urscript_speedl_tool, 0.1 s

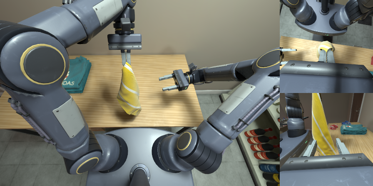R 125 518 353, -98 12 -19, -19 0 98, 59. L -51 338 301, 1 84 -54, -100 -3 -7, 2. Base. Head 0 60. Camera 1590, 0 87 49, 100 0 0

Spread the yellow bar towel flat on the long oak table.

speedl(in_tool([0.001, 0.004, 0.018, 0.12, 0.02, -0.02]), a=5) # right
rq_move(118) # right
speedl(in_tool([0.012, 0.009, 0.006, -0.02, 0.17, 0.19]), a=5) # left
rq_move(255) # left
set_base([0.000, 0.000, 0.00])
set_head([0.00, 0.00])
